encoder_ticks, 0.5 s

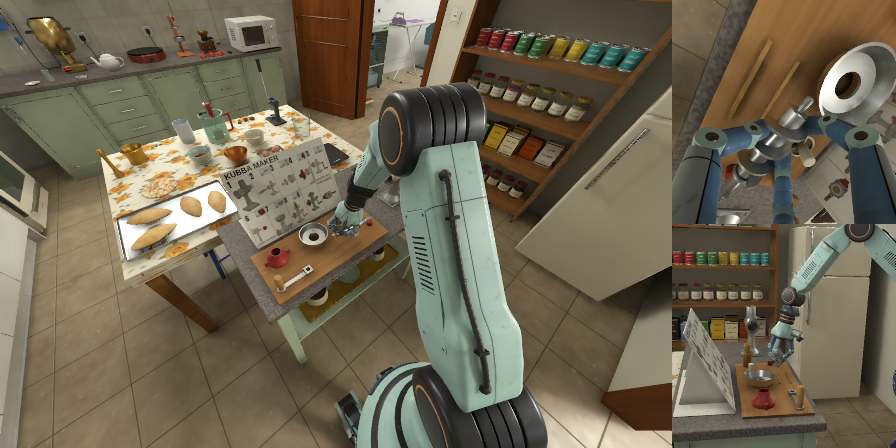R joints 15 33 105 24 25 -49, 520 -109 87, 24 8 -97, 94 22 25, 31, tips 0 -23 146, 26 15 146, -16 8 146. Torso joints 282. Base. Camera 41 173 731, 59 -31 -75, -47 -88 0
2221,2423,3237,2324,2335,1490,31,0,-23,146,26,15,146,-16,8,146,282,0,0,2048

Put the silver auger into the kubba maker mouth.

2297,2456,3037,2314,2473,1451,16,0,-2,136,-2,-1,132,11,-5,128,283,0,0,2048
